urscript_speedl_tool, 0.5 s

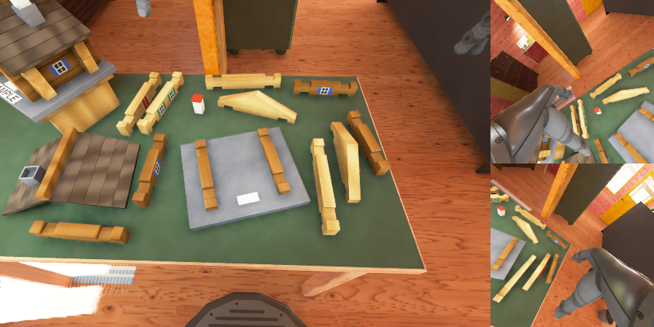R 268 162 219, 0 100 0, 2 0 100, 96, tips 15 -12 123, 24 105 124, 6 106 125, -10 40 67, -22 39 60. L -123 137 379, 0 100 0, -2 0 -100, 96, tips 15 12 123, 23 -106 124, 6 -106 125, -10 -40 67, -22 -39 60. Base. Camera 458, 0 83 55, 100 1 0

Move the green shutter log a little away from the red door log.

speedl(in_tool([0.001, 0.000, 0.000, 0.00, 0.00, 0.00]), a=5) # right
rq_move(0) # right
set_thumb([0.000, 0.000, 0.000]) # right
set_index([0.000, 0.000, 0.000]) # right
set_middle([0.000, 0.000, 0.000]) # right
set_ring([0.000, 0.000, 0.000]) # right
set_little([0.000, 0.000, 0.000]) # right
speedl(in_tool([-0.022, -0.026, 0.055, 0.02, -0.01, -0.23]), a=5) # left
rq_move(48) # left
set_thumb([0.000, -0.023, 0.002]) # left
set_index([0.002, 0.033, 0.003]) # left
set_middle([0.001, 0.026, 0.000]) # left
set_ring([0.000, 0.000, 0.000]) # left
set_little([0.000, 0.000, 0.000]) # left
set_base([0.000, 0.000, 0.000])
